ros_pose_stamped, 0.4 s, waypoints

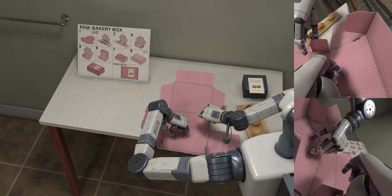R 521 157 90, 62 8 -78, 32 88 35, 34, tips 15 13 125, 15 80 126, 6 44 74, -10 40 66, -21 39 59. L 494 287 18, 1 2 -100, 2 100 2, 29, tips 15 -16 124, 15 -78 125, 6 -44 74, -10 -40 66, -21 -39 60. Camera -699 514 1540, 69 -5 -72, -12 -99 -5
right_pose: {position: {x: 0.5210, y: 0.1568, z: 0.0895}, orientation: {x: 0.216, y: 0.918, z: 0.117, w: 0.311}}
right_gripper: {position: 0.0341}
right_thumb: {thumb_x: 0.0150, thumb_y: 0.0128, thumb_z: 0.1251}
right_index: {index_x: 0.0151, index_y: 0.0801, index_z: 0.1256}
right_middle: {middle_x: 0.0064, middle_y: 0.0438, middle_z: 0.0741}
right_ring: {ring_x: -0.0098, ring_y: 0.0399, ring_z: 0.0664}
right_little: {little_x: -0.0208, little_y: 0.0391, little_z: 0.0594}
left_pose: {position: {x: 0.4937, y: 0.2872, z: 0.0180}, orientation: {x: 0.011, y: 1.000, z: 0.010, w: 0.005}}
left_gripper: {position: 0.0295}
left_thumb: {thumb_x: 0.0152, thumb_y: -0.0162, thumb_z: 0.1240}
left_index: {index_x: 0.0150, index_y: -0.0777, index_z: 0.1252}
left_middle: {middle_x: 0.0064, middle_y: -0.0436, middle_z: 0.0744}
left_ring: {ring_x: -0.0097, ring_y: -0.0401, ring_z: 0.0661}
left_little: {little_x: -0.0213, little_y: -0.0390, little_z: 0.0597}

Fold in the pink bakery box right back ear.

right_pose: {position: {x: 0.5529, y: 0.1980, z: 0.0679}, orientation: {x: 0.202, y: 0.936, z: 0.082, w: 0.277}}
right_gripper: {position: 0.0315}
right_thumb: {thumb_x: 0.0155, thumb_y: 0.0156, thumb_z: 0.1245}
right_index: {index_x: 0.0151, index_y: 0.0800, index_z: 0.1256}
right_middle: {middle_x: 0.0066, middle_y: 0.0439, middle_z: 0.0745}
right_ring: {ring_x: -0.0098, ring_y: 0.0399, ring_z: 0.0666}
right_little: {little_x: -0.0214, little_y: 0.0393, little_z: 0.0586}
left_pose: {position: {x: 0.4934, y: 0.2877, z: 0.0062}, orientation: {x: 0.011, y: 1.000, z: 0.022, w: 0.000}}
left_gripper: {position: 0.0350}
left_thumb: {thumb_x: 0.0154, thumb_y: -0.0162, thumb_z: 0.1240}
left_index: {index_x: 0.0145, index_y: -0.0878, index_z: 0.1259}
left_middle: {middle_x: 0.0064, middle_y: -0.0436, middle_z: 0.0740}
left_ring: {ring_x: -0.0103, ring_y: -0.0402, ring_z: 0.0659}
left_little: {little_x: -0.0205, little_y: -0.0390, little_z: 0.0596}
